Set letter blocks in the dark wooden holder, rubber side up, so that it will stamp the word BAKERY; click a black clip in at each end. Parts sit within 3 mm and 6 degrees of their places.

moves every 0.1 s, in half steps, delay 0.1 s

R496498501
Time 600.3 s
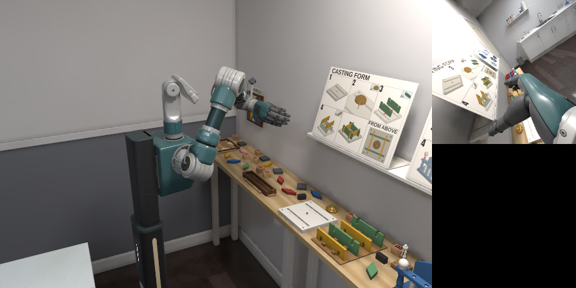C521 R575613623596527495496497400096t515488623i521606624m504606625r487607622l472604602e513568580

R496494501
R496482501e501484502
R498466499e501468502
R496452499e502456501
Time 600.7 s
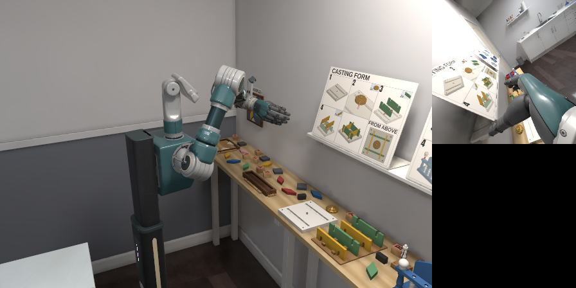C521 R575610623596527495496497400096t515488623i521606624m504606625r487607622l472604602e513567580

R496444501e501454498
R496446501e500454500
R498452501e499456502
R498458501e501458502
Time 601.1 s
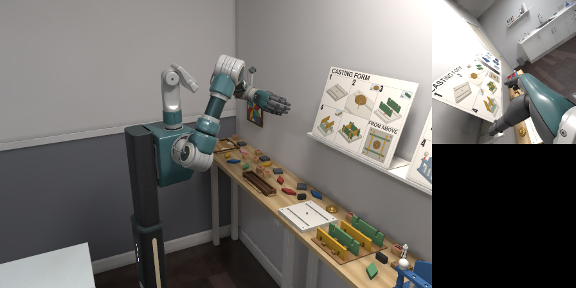C521 R575600623596527495496497400096t515488623i521606624m504606625r487607622l472604602e513557579

R496456501e501458502
R496456499e502458501
R496458499e501458502
R496466501e505460505
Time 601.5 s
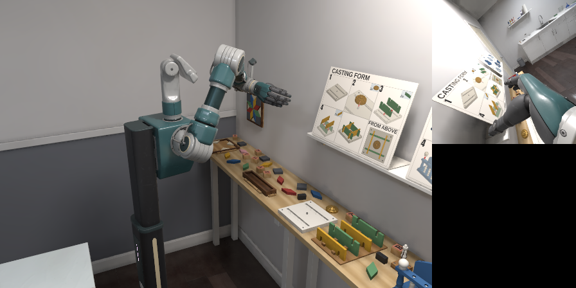C521 R575591623596527495496497400096t515488623i521606624m504606625r487607622l472604602e513548579

R496482501e506474508
hold
hold
hold
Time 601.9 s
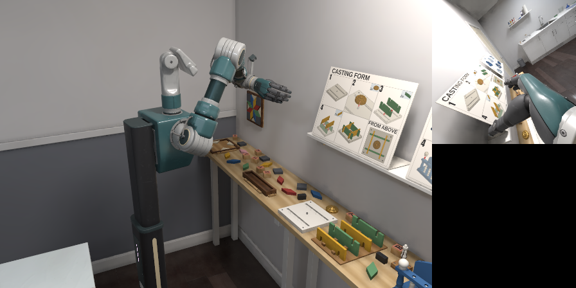C521 R575588623596528495496497400096t515488623i521606624m504606625r487607622l472604602e513542580

hold
hold
B501502500
R498498501 B502507500
B503514500
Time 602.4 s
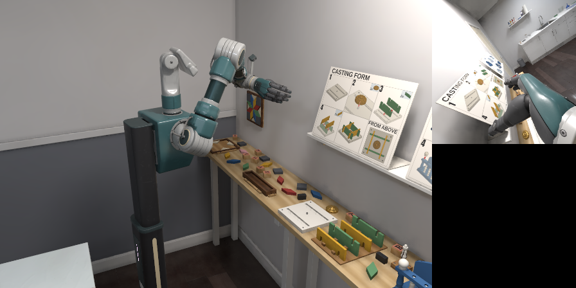C521 R575588623596527495496497400096t515488623i521606624m504606625r487607622l472604602e513542580

B505522500
B507529500
B509535500
B510540500
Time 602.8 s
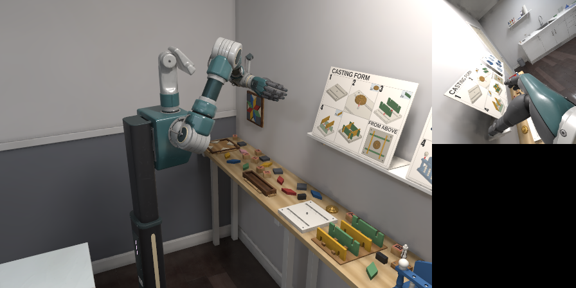C521 R572588632596527495496497400096t515488623i521606624m504606625r487607622l472604602e510542589

B512545500
B513550500
B514555501
B515559501
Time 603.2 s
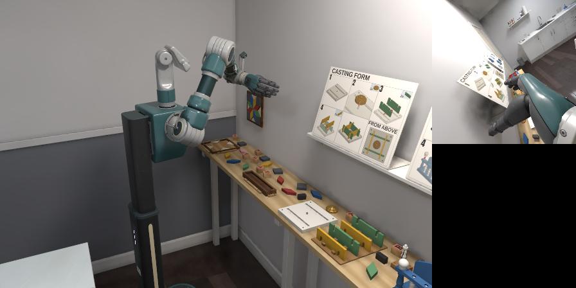C521 R566588651596527495496497400096t515488623i521606624m504606625r487607622l472604602e505542606

B516563500
B516565500
B517567500
B517568501
